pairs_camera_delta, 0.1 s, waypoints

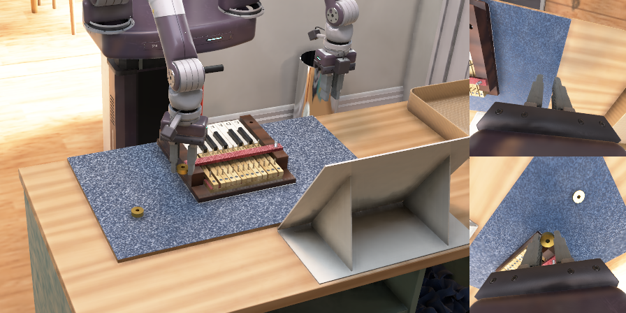R -115 22 1732, -7 85 53, -99 -13 9, 26. L 246 -161 2017, -7 85 53, 91 -17 38, 21. Base. Camera 1919, 6 -85 -53

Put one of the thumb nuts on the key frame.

R: position x=+57 y=-22 z=+44 rotation rx=+1.1 ry=-10.7 rz=-6.9 grip=-26 | L: position x=+0 y=+0 z=+0 rotation rx=+0.2 ry=-0.2 rz=+0.1 | base forward=+0 left=+0 turn_left=+0.0
